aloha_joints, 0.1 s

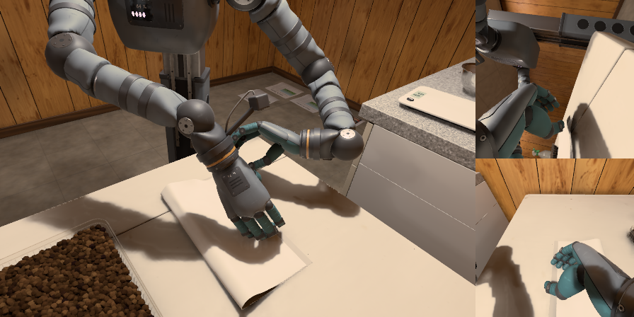R joints 63 -16 -92 57 -120 40 -116, 382 290 791, -37 41 -83, 87 47 -16, 36, tips 15 21 124, 21 72 125, 4 72 125, -13 75 122, -28 75 109. L joints -17 45 11 91 123 -102 -145, 258 216 809, 32 -75 -58, 64 62 -45, 28, tips 15 -25 125, 21 -68 126, 4 -68 125, -13 -69 122, -28 -70 109. Torso joints 685. Camera 771 253 1192, -80 -6 -60, -12 99 6
[-0.291, 0.778, 0.185, 1.591, 2.142, -1.785, -2.524, 0.29, 0.015, -0.025, 0.125, 0.021, -0.068, 0.126, 0.004, -0.068, 0.125, -0.013, -0.069, 0.122, -0.028, -0.070, 0.109, 1.106, -0.278, -1.609, 0.997, -2.102, 0.701, -2.028, 0.38, 0.015, 0.021, 0.124, 0.021, 0.072, 0.125, 0.004, 0.072, 0.125, -0.013, 0.075, 0.122, -0.028, 0.075, 0.109, 0.685]

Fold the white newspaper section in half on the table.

[-0.398, 0.780, 0.267, 1.581, 2.222, -1.775, -2.443, 0.30, 0.015, -0.025, 0.124, 0.021, -0.069, 0.125, 0.004, -0.069, 0.125, -0.013, -0.069, 0.122, -0.028, -0.071, 0.110, 1.099, -0.277, -1.610, 0.990, -2.091, 0.704, -2.035, 0.38, 0.015, 0.021, 0.124, 0.021, 0.072, 0.125, 0.004, 0.072, 0.125, -0.014, 0.075, 0.122, -0.028, 0.075, 0.109, 0.685]
